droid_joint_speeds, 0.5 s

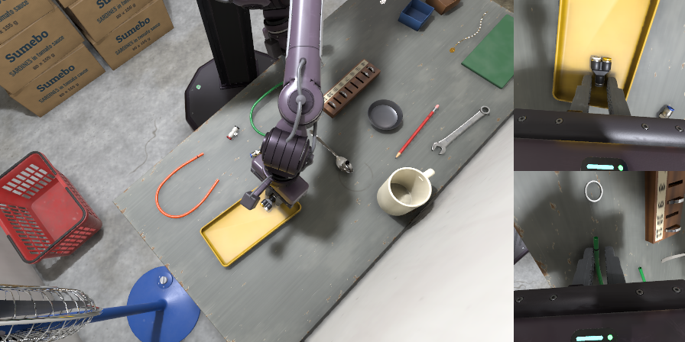R joints 48 -7 -112 74 -38 -52 33, 310 170 20, 35 20 -91, 79 46 41, 15. L joints 38 -6 -10 32 -16 -63 -26, 612 83 19, 9 -12 -99, -79 -61 0, 21. Torso joints 887. Camera 801 74 730, -33 -3 -94, 11 99 -7

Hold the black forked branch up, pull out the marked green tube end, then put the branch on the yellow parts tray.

[0.00, 0.00, 0.00, 0.01, -0.01, 0.00, 0.00, 0.87, 0.06, 0.06, -0.12, -0.06, -0.24, 0.07, 0.28, 0.82, -0.002]
